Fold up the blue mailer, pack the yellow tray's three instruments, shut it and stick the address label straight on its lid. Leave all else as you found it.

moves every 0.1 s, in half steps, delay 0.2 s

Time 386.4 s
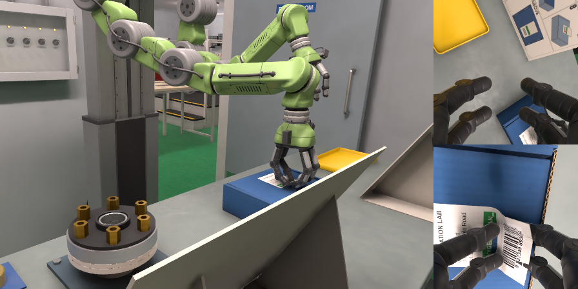C517 R548584449505600497578494438010t518489643i518516643m482515644r482491643e474520482 L574538514532591473528463411030t518523646i518477647m482477647r482523647e503529566

hold
Rt500494503i500505502m500502502r500498503
Rt500493503i500504501m500503501r500496503
Rt500492503i500504501m500503501r500495503
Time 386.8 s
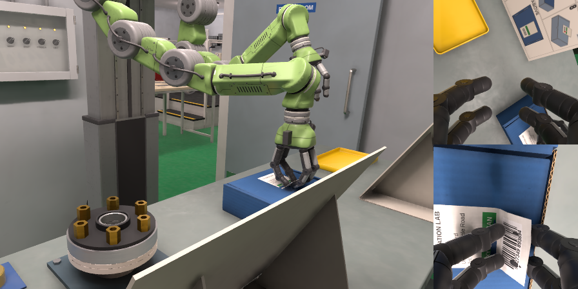C517 R548584449505600496578494437007t518493643i518515644m482512644r482491642e474520482 L574538514533590473528463411030t518523646i518477647m482477647r482523647e503529566

Ri500504501m500504501r500494503
Rt500492504m500504501r500495503
Rt500492504i500503501m500505501
R495514504495502498500i500503501r500494503
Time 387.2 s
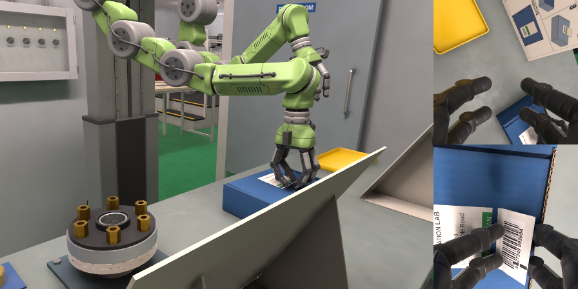C517 R548584449505600496578494437012t518492642i518519645m482513645r482489643e474520482 L574538514533591473528463411030t518523646i518477647m482477647r482523647e503529566

R497510503490504491500t500491504i500503501
R500506504487506488500m500505501
R501502504487506488500
R502502506488504492500t500493503m500503501r500495502
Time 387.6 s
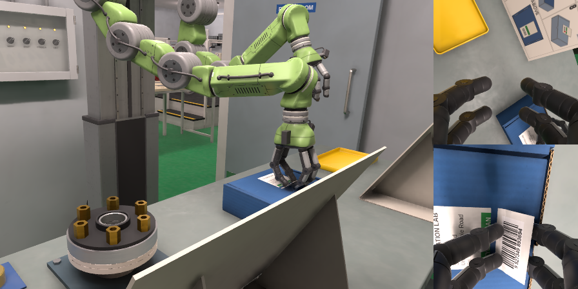C517 R548584449508599493576490436015t518491643i518522646m482513645r482489643e472523484 L574538514532591473528463411030t518523646i518477647m482477647r482523647e503529566

R501502504492502495500t500492502i500499500m500503501r500494502
R503504501494502496500t500490502i500501500m500505501r500492501
R502504499t501492502i500499500m500503500r500494501
R502504499499500498500t501488502i500503500m500506500r500491501
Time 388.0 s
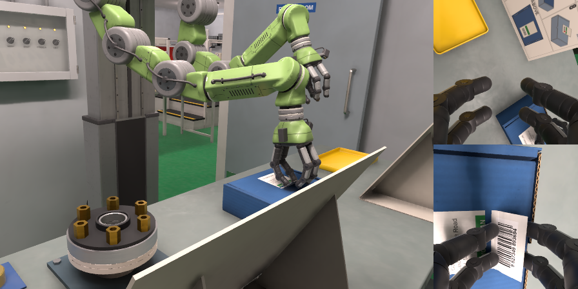C517 R549582449515598486573479435021t518486645i518523646m482519646r482484646e468527487 L574538514532591473528463411030t518523646i518477647m482477647r482523647e503528566

R501504497i500502500m500503500
R501504497497500499500t500485502i500505500m500506500r500489501
R502506499t500488502i500502500m500502500
R500506500t500487501i500504500m500504500r500490500
